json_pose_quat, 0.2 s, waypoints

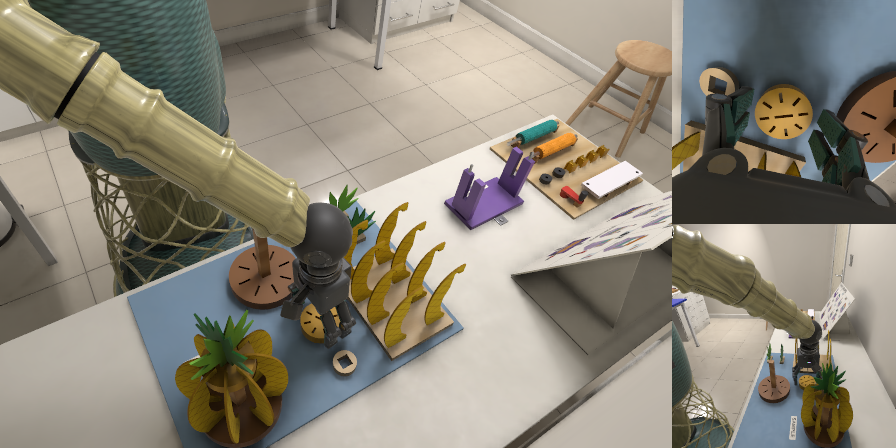R 678 207 39, -1 4 -100, -96 -28 0, 82. Camera 1047 52 760, -59 27 -76, 36 93 5
{"arm": {"position": [0.678, 0.207, 0.039], "rotation": [0.010, -0.800, 0.600, 0.017], "gripper": 0.082}}

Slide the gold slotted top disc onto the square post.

{"arm": {"position": [0.678, 0.206, 0.028], "rotation": [0.011, -0.800, 0.600, 0.017]}}
